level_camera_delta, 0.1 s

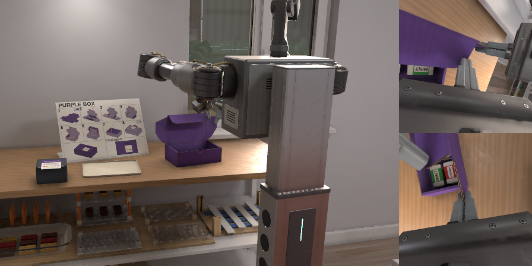R 93 477 2189, -46 86 -23, -43 0 90, 2. L 54 435 2115, 24 80 56, 78 -50 38, 0. Base. Camera 647, 1 24 97, 100 -3 0

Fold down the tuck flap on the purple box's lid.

R500499501499501499498 L498528507504498503500 B500500500
